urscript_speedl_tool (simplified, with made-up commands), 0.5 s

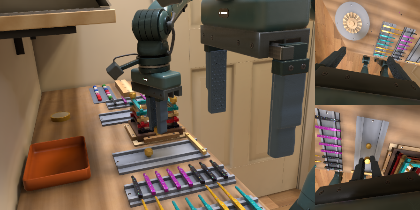R -13 253 614, 0 100 0, -62 0 78, 17. L 82 120 298, 0 100 0, -28 0 96, 110. Base. Camera 322, -2 32 95, 100 6 0

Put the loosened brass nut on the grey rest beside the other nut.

right: speedl(in_tool([0.000, 0.001, 0.069, 0.00, 0.00, 0.59]), a=5)
right: rq_move(234)
left: speedl(in_tool([0.000, 0.000, 0.000, 0.00, 0.00, 0.00]), a=5)
left: rq_move(0)
set_base([0.000, 0.000, 0.000])
